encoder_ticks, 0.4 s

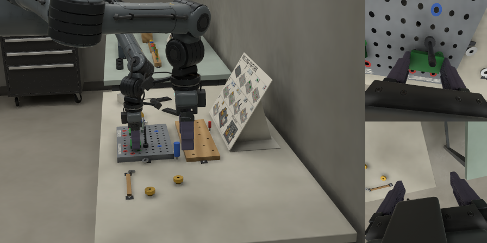R joints 75 67 -86 114 -84 -9 136, 401 -355 307, 0 0 -100, 0 -100 0, 94. L joints 34 53 -91 106 -47 -42 -49, 243 249 44, 0 0 -100, 8 -100 0, 59. Torso joints 675. Base. Camera 349 -1533 793, 3 93 -35, 100 -4 -2
2905,2814,1071,3342,1097,1946,3593,94,2437,2648,1009,3249,1514,1573,1489,59,675,0,0,2048

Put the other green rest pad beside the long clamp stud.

2905,2814,1071,3342,1097,1946,3593,94,2430,2639,1004,3229,1536,1576,1471,49,675,0,0,2048
